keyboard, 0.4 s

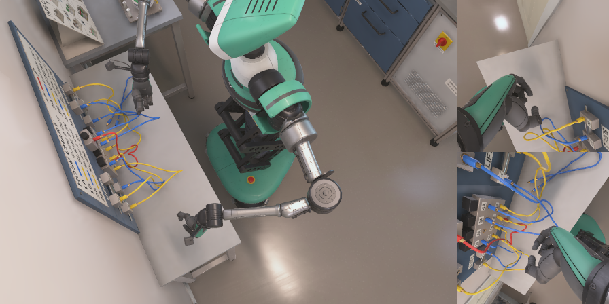R -358 1174 609, 10 39 -91, -31 89 35, 5, tips 18 32 106, 18 61 107, 7 43 74, -10 40 66, -21 39 60. L -195 1242 226, -75 51 42, -27 -82 50, 14, tips 18 -27 107, 18 -67 108, 6 -44 74, -10 -40 66, -21 -39 60. Base. Camera 2209, -2 93 36, 100 2 0

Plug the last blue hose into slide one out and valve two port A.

R> a1 r1 w10 i2 q1 j1 x1
